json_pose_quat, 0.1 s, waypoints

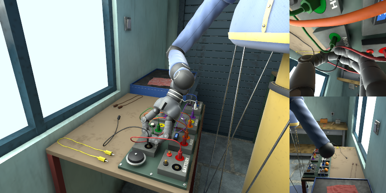R 522 26 63, 53 25 -81, -61 77 -16, 0, tips 0 -10 160, 15 0 158, -15 17 162. Base. Camera 600 581 453, -10 -93 -36, -99 10 1
{"arm": {"position": [0.522, 0.026, 0.063], "rotation": [0.305, -0.337, 0.891, 0.024], "gripper": 0.000, "thumb": [0.000, -0.010, 0.160], "index": [0.015, 0.000, 0.158], "middle": [-0.015, 0.017, 0.162]}, "base": [0.000, 0.000, 0.000]}

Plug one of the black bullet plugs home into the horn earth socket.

{"arm": {"position": [0.522, 0.026, 0.060], "rotation": [0.306, -0.336, 0.890, 0.024], "thumb": [0.000, 0.005, 0.149], "index": [0.015, -0.007, 0.153], "middle": [-0.015, -0.001, 0.153]}}
